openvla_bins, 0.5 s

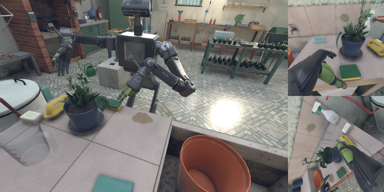R -392 -195 716, 76 50 -41, -57 82 -7, 30, tips 55 104 75, 27 144 97, 4 153 102, -18 145 97, -40 123 85. L -117 -12 754, -61 66 44, 12 -47 87, 96, tips 17 9 124, 24 -104 125, 7 -105 125, -10 -40 67, -22 -39 60. Camera 526, 4 -82 -57

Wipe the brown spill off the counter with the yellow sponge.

128 128 128 128 128 128 79 128 128 128 128 128 128 128 128 128 128 128 128 128 128 128 86 154 146 128 128 128 245 127 127 128 128 128 128 128 129 128 128 128 128 128 128 128
